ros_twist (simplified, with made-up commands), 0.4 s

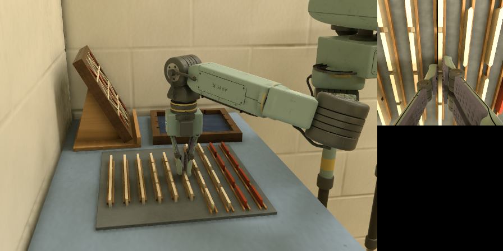R 646 -28 853, 0 0 -100, -98 19 0, 6. Base. Camera 956 851 1281, -33 -89 -32, -94 34 0

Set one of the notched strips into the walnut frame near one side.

twist: {linear: {x: 0.000, y: 0.000, z: 0.007}, angular: {x: 0.00, y: 0.00, z: 0.00}}
gripper: {position: 0.000}
cmd_vel: {linear: {x: 0.000, y: 0.000}, angular: {z: 0.000}}
